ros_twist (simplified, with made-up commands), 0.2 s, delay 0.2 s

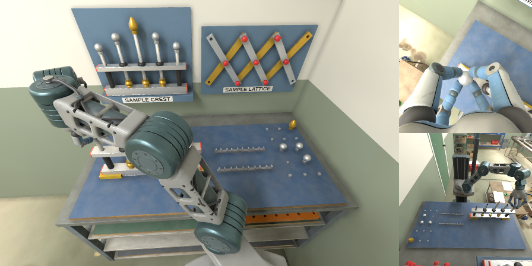R 500 499 258, 38 22 -90, -18 -93 -31, 25, tips 0 -22 156, 22 0 157, 0 22 157, -21 0 157. Base. Head -4 43. Camera 23 158 683, 73 -5 -68, -6 -100 0

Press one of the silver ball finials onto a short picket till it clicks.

twist: {linear: {x: -0.017, y: -0.012, z: 0.094}, angular: {x: 0.00, y: 0.00, z: 0.00}}
gripper: {position: 0.037}
thumb: {thumb_x: 0.000, thumb_y: -0.032, thumb_z: 0.002}
index: {index_x: 0.032, index_y: 0.000, index_z: 0.002}
middle: {middle_x: 0.000, middle_y: 0.034, middle_z: 0.000}
ring: {ring_x: -0.036, ring_y: 0.000, ring_z: 0.001}
cmd_vel: {linear: {x: 0.000, y: 0.000}, angular: {z: 0.00}}
head: {pan: 0.00, tilt: 0.00}
